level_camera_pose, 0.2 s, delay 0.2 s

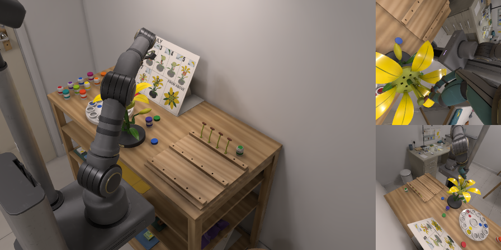R -258 729 1108, -64 66 38, 2 51 -86, 0, tips 19 34 104, 19 51 105, 5 28 64. Base. Camera 1022, 0 64 77, 100 0 0
R436682527436566538502551414000t500500500i500500500m500500500 B500500500

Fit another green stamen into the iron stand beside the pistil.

R435683527436566538502551414000t501506498i499495498
